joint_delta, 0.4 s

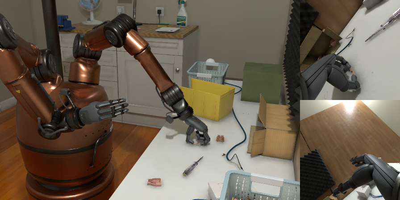R joints 66 38 16 143 -68 -95 56, 388 -278 257, 69 71 16, 65 -70 31, 81, tips 13 -10 103, 18 89 104, 3 90 105, -11 90 102. L joints -44 78 -44 94 148 9 -111, 574 14 1, 1 -1 -100, -100 -3 -1, 14, tips 14 -19 91, 15 -56 92, 5 -37 63, -8 -34 56. Torso joints 39. Camera 764 -1053 585, -32 88 -35, 94 34 0

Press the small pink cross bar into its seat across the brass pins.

L500500501499499499500497t500499498i500503498m500500497r500500498
